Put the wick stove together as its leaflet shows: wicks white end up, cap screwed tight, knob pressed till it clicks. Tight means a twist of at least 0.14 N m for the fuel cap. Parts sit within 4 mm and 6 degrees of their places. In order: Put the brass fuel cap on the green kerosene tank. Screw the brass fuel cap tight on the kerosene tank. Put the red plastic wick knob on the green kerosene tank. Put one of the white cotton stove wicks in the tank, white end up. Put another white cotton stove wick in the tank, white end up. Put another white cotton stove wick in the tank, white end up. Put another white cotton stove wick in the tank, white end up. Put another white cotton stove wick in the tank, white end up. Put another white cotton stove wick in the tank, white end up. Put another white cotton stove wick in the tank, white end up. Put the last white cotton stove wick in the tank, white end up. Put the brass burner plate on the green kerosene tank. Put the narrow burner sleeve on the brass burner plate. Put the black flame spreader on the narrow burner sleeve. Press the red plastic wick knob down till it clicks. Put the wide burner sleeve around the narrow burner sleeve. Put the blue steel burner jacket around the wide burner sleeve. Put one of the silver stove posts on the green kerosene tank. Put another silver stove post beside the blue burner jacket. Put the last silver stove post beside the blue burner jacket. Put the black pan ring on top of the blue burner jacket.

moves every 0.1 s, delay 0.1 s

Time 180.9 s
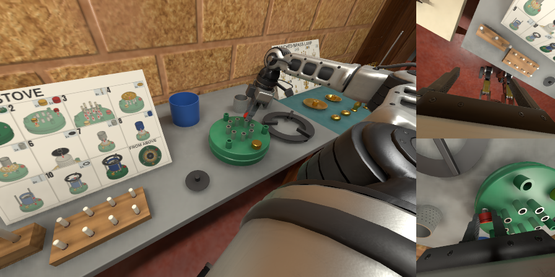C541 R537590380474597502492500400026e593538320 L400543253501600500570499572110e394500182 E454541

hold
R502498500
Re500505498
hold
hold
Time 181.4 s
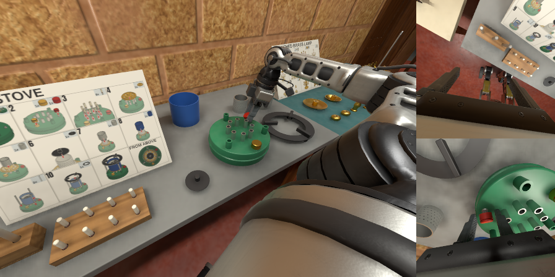C541 R538590380475597502492500400040e593539320 L400543253501600500570499572110e394500182 E454541

hold
R499486500
R497473498
R486473488500497499500
R474480477500492499500
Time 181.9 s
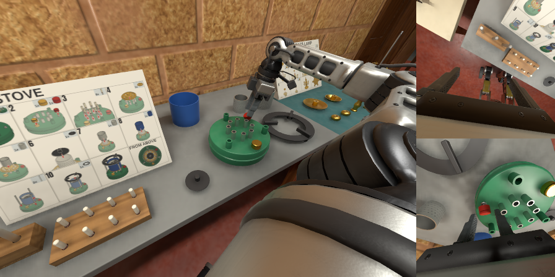C541 R536582379475597502493500400040e592539320 L400543253501600500570499572110e394500182 E454541

R465490470500487498500
R462499466500484497486
R462503467500483497500
R465503469500482497500
R467503470501481497500
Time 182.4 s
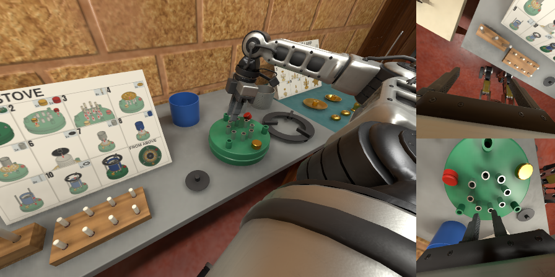C541 R517579362481598496520500402026e589536324 L400543253501600500570499572110e394500182 E454541

R469503472501482497500
R470503473501482498500
R470503474501482498500
R470503475501482497500e474488516
R470503475501482497500
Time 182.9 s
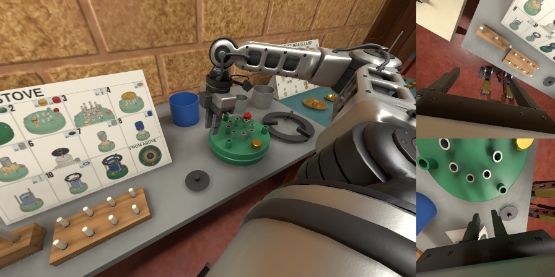C541 R498581345489599493556500417026e575531335 L400543253501600500570499572110e394500182 E454541

R471502475502482498500
R471503474502482498500
R470503474502482498500
R469503474502482498500
R468503473503482499500e458489509
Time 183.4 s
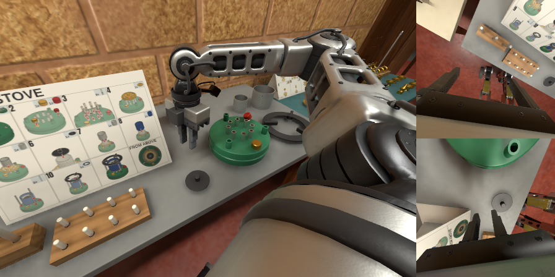C541 R482583330496600494581500441026e555526342 L400543253501600500570499572110e394500182 E454541

R466503472503482499500
R464503470502482499500
R462503469502482499500
R461504467503484499500
R461506467502488500500
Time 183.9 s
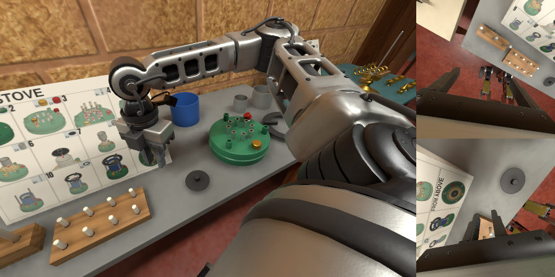C541 R461585313500600499596500472026e526522344 L400543253501600500570499572110e394500182 E454541

R469508474501493500500e459498491
R479508482
R489505491
R495502497
R499501499
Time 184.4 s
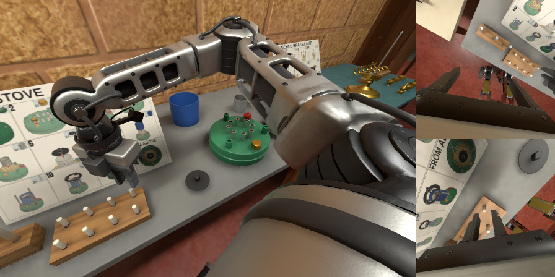C541 R451588305501600500598499478026e513522340 L400543253501600500570499572110e394500182 E454541

hold
hold
hold
hold
R499506501
R497511502
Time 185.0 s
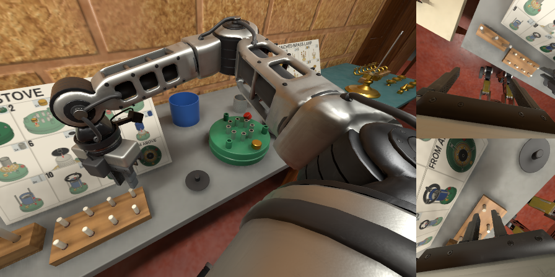C541 R451588304500600500598500478026e512522340 L400543253501600500570499572110e394500182 E454541

R498515502
R499516501
R500517500
R500516500
R500511500
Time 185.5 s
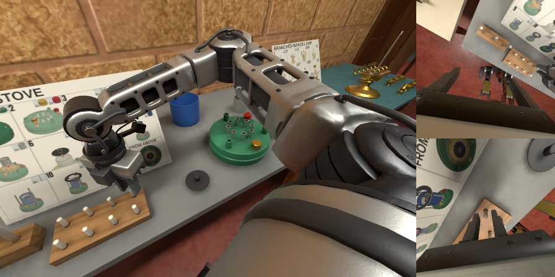C541 R450598305500600500598500478026e511527340 L400543253501600500570499572110e394500182 E454541

R500506500
hold
hold
R500500500500500501474
hold
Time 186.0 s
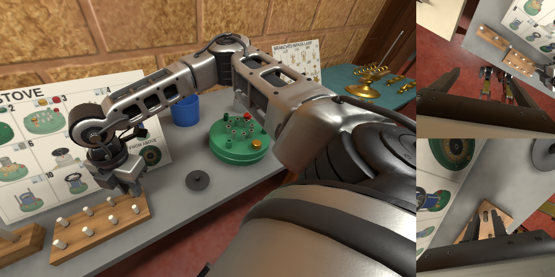C541 R450599305500600500598500478009e511528341 L400543253501600500570499572110e394500182 E454541

R500500500500500500500
hold
hold
hold
R500487500
R502474502
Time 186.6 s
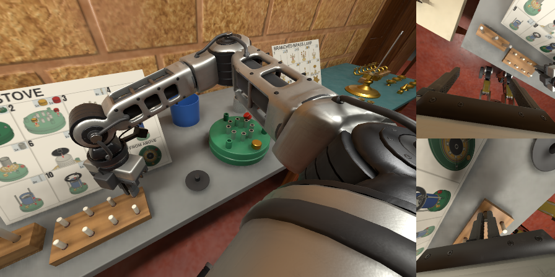C541 R450597305500600500598500478009e511527340 L400543253501600500570499572110e394500182 E454541

R513469509
R525472517
R534479523
R539485527e548494506
R542488529
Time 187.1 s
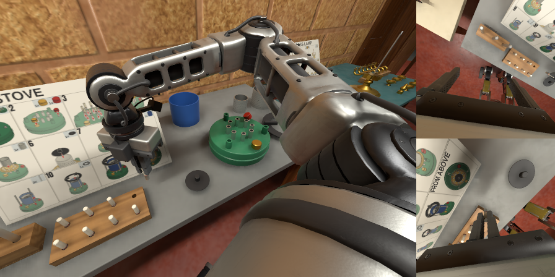C541 R462584313499600500598501478009e525522343 L400543253501600500570499572110e394500182 E454541

R542489530
R541490531
R540490531
R540490532
R540490533
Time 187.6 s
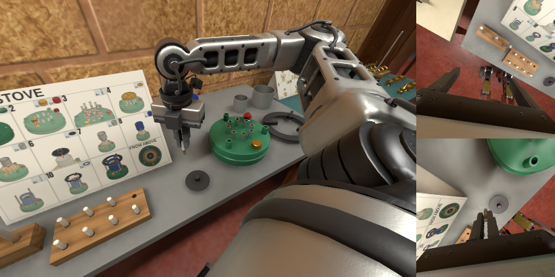C541 R487578332499600500598501478009e559525341 L400543253501600500570499572110e394500182 E454541

R540490533
R539490533
R539491533
R540493533
R541494532
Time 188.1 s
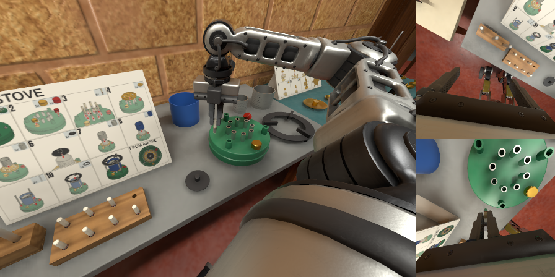C541 R509573351500600500598500478009e578531332 L400543253501600500570499572110e394500182 E454541

R541494532
R541496532
R539498531
R531502524
R521505516
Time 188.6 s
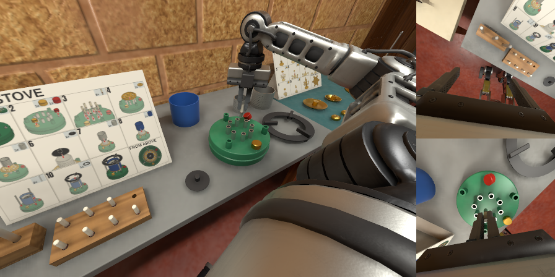C541 R531571367500600500597500478009e587535326 L400543253501600500570499572110e394500182 E454541

R511504509
R504502504500500500500
hold
R500500500
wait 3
R500504500
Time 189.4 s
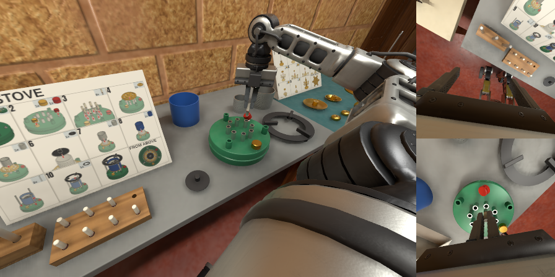C541 R534572369500600500598500478009e588536325 L400543253501600500570499572110e394500182 E454541

R501508500
R501510500
R500510500
R500509499
R500507500
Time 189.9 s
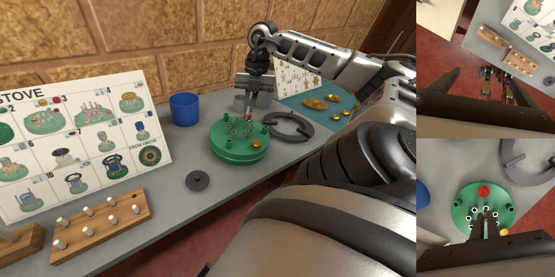C541 R534577369500600500598500478009e589536324 L400543253501600500570499572110e394500182 E454541

R501507500
R500507500
R500506500
hold
hold
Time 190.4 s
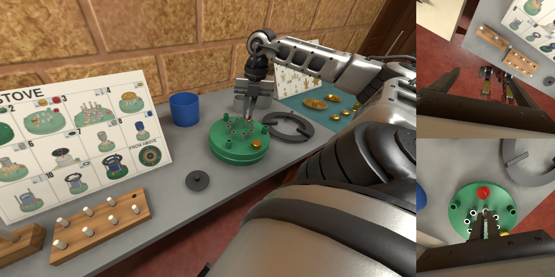C541 R534580369500600500598500478009e589536324 L400543253501600500570499572110e394500182 E454541

R500506500
R500512500
R500513500
R500510500
R500506500
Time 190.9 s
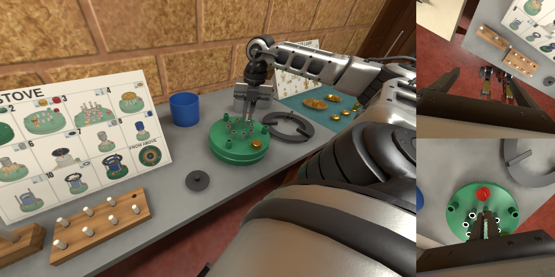C541 R534584369500600500598500478009e589537323 L400543253501600500570499572110e394500182 E454541

R500502500500500500510
hold
hold
hold
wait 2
R500492500
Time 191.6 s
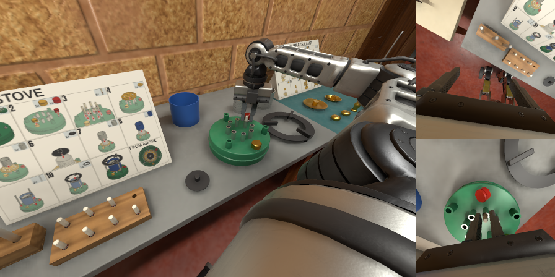C541 R534585369500600500597500478019e589537323 L400543253501600500570499572110e394500182 E454541

R500484500
R500483500
R500486500
R500492500
hold
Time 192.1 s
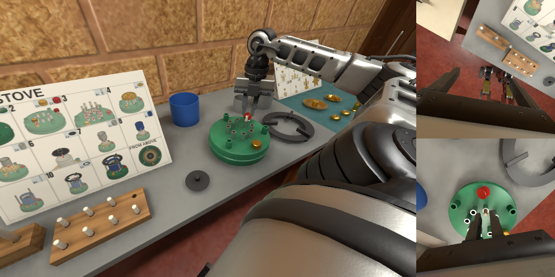C541 R534578369500600500598500478019e589536324 L400543253501600500570499572110e394500182 E454541

hold
R500500500
R500496500e500497500 L500496500e500496500
R500489500e500490500 L500489500e500489500
R500483500e500482500 L500483500e500482500
R500478500e500479500 L500478500e500479500
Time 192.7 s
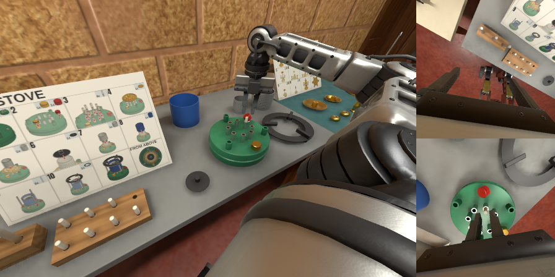C541 R534578369500600500598500478019e589535324 L400543253501600500570499572110e394499182 E454541

R500473500e500478500 L500473500e501477501
R500475500e500479500 L500475500e501478501
R500480500e500480500 L500480500e500480500
R500482500e500480500 L500482500e500481500
R500482500e500481500 L500481500e500481500
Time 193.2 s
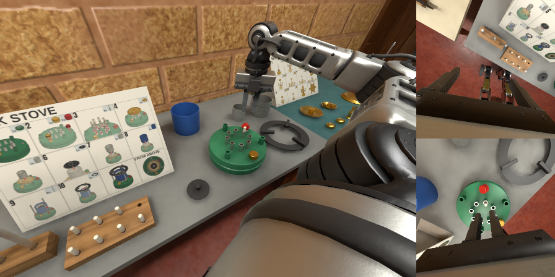C541 R534576369500600500597500478019e589535324 L400541253501600500570499572110e394498183 E454541

R500481499e500481500 L500480500e500481500
R500480500e500481500 L500481500e500481500
R500482500e500481500 L500482500e500481500
R500482500e500481500 L500482500e500481500
R500485500e501482499 L500485500e499482500
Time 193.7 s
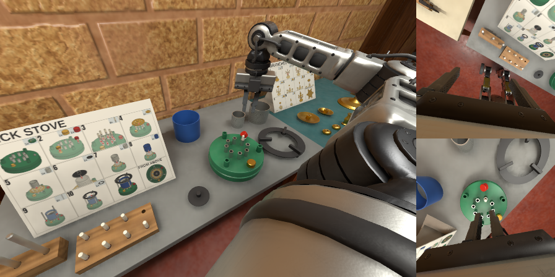C541 R534576369500600500597500478019e589535324 L400541253501600500570499572110e395498183 E454541

R500491500e501485499 L500491500e499487499
hold
hold
hold
hold
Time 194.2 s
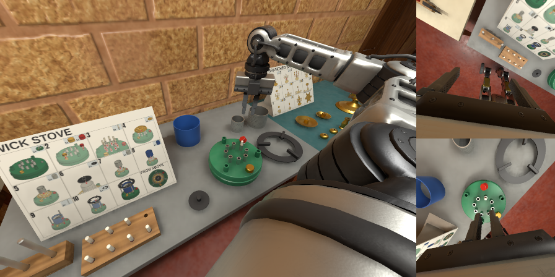C541 R534578369500600500597500478019e589536324 L400543253501600500570499572110e394500182 E454541

R500499500
R495498496500500500507 L500496500
R486496487 L500488500
R477499477500499500500 L500479500500500501500
R470507470500498500500 L500472500
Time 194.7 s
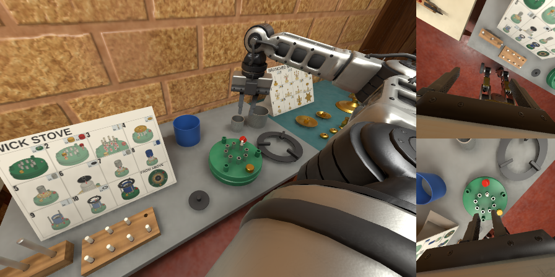C541 R530577365500600500598500478026e588536324 L400539253501600500570499572110e395499183 E454541

R466515467500498500500 L500472500
R465519466500498500500 L500478500
R465519466500498500500 L500486500
R466518467499498500500
R465518467499497500500e475495517
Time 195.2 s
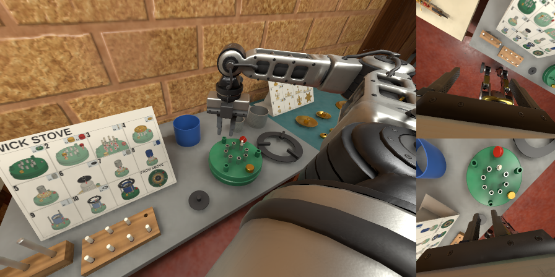C541 R511586347500600501598500482026e582535330 L400528253500600500570500572110e397495185 E454541

R465518467500497501500e471493518 Le500498499
R465518467500497501500
R465518467
R465518467500498500500
R465518466500497500500e451500515
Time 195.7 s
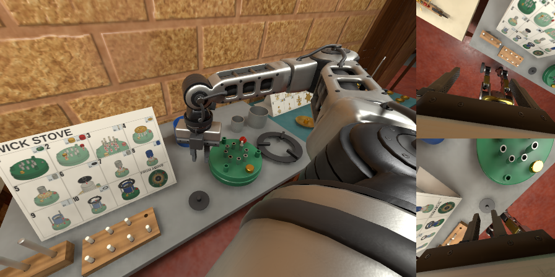C541 R490598326500600500599500487026e560534342 L400528253500600500570500572110e397495184 E454541

R465518466500497501500
R465517467500497501500
R465518467499497500500 L500499500
R465519467500498500500
R466519467500498501500
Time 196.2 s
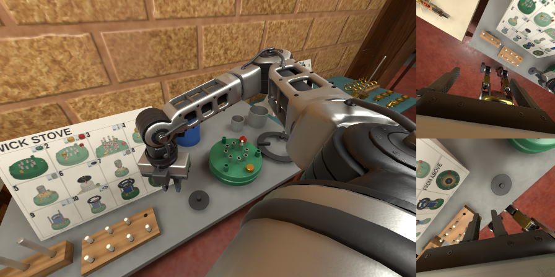C541 R470607308501600500600499492026e530537345 L400527253500600500570500572110e397495185 E454541

R467520468e450512490
R471520472500499500500
R479517480
R488513488
R494507495
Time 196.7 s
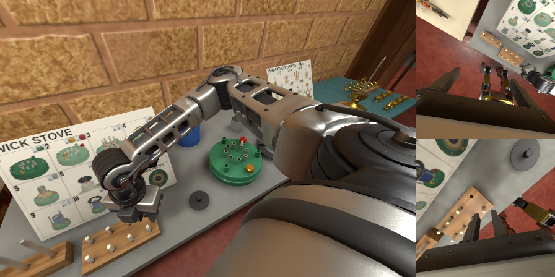C541 R457618294501600500600499494026e509544340 L400528253500600500570500572110e397495185 E454541

R498502498
hold
hold
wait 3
R499506500
R498513500
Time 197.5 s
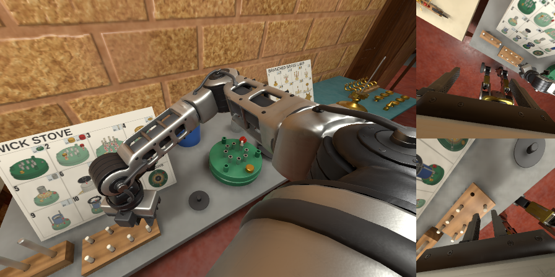C541 R456618294500600500600500494026e509544340 L400528253500600500570500572110e397495185 E454541

R499516500
R500517500
R500517500
R500516500
R500511501
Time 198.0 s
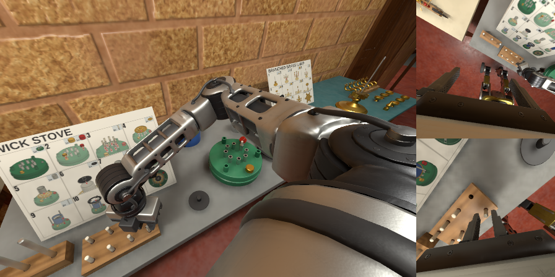C541 R456627294500600500600500494026e508550338 L400528253500600500570500572110e397495185 E454541

R500506500
hold
hold
R500500500500500501474
hold
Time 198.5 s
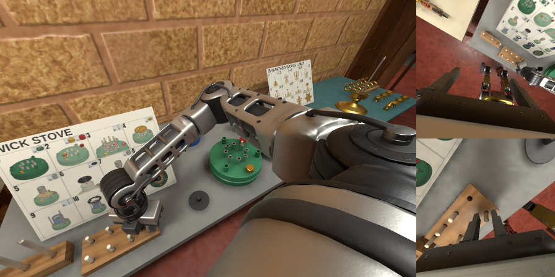C541 R456630294500600500600500494023e508551338 L400528253500600500570500572110e397495185 E454541

hold
hold
hold
hold
R500487500
R502473502e503481505
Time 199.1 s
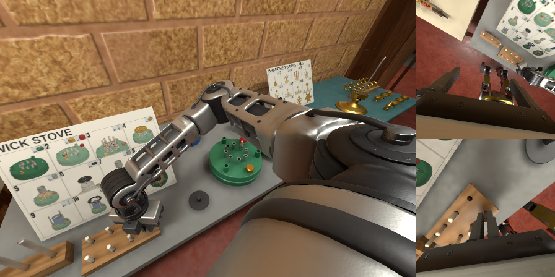C541 R456628294499600500600501494009e508550338 L400528253500600500570500572110e397495184 E454541

R512469510e516478510
R524471519
R533477527
R537483531
R539487533
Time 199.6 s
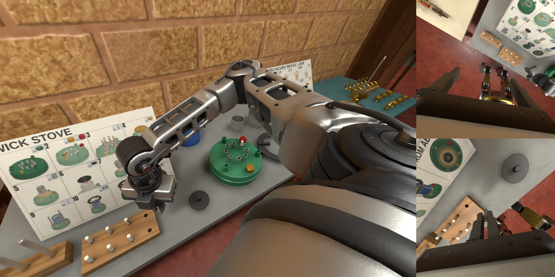C541 R467614304499600500600501494009e521541344 L400527253500600500570500572110e397495185 E454541

R540489533
R541489533500500499500e558489497
R540489533
R540489532
R540489533
